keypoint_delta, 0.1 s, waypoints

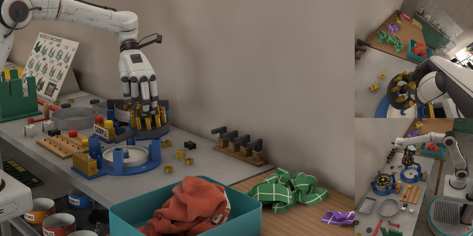R -108 519 1681, 3 100 -1, 31 -2 -95, 19, tips 22 45 176, 35 87 179, 8 85 178, -15 61 80, -31 60 72. Base. Camera 1513, 0 31 95, 100 1 0

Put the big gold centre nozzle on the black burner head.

R474499503501500487492500514t503521493i497484494m500491495r501500500l501500500 B500500500
